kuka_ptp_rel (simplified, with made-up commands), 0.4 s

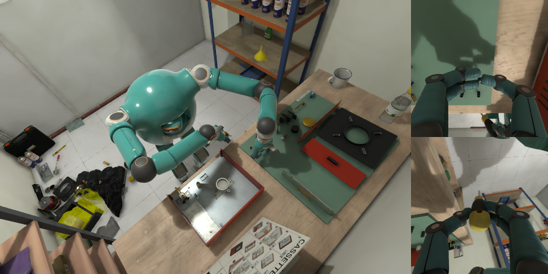R joints 123 34 -89 109 -70 43 89, 321 163 34, -23 50 -83, -97 -13 19, 22, tips 0 -21 144, 12 17 146, -12 20 146. L joints 85 58 -39 95 -99 110 -40, 536 224 43, 0 1 -100, -2 -100 -1, 0, tips 0 11 129, 12 -6 130, -12 -8 131. Torso joints 410. Base. Camera 836 -185 972, -50 24 -83, 60 79 -13

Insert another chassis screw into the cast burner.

R: GRIP(7.7)
L: PTP_REL {A1 -2.06, A2 2.77, A3 1.88, A4 6.22, A5 -0.87, A6 -3.15, A7 -2.30}
L: GRIP(0.0)
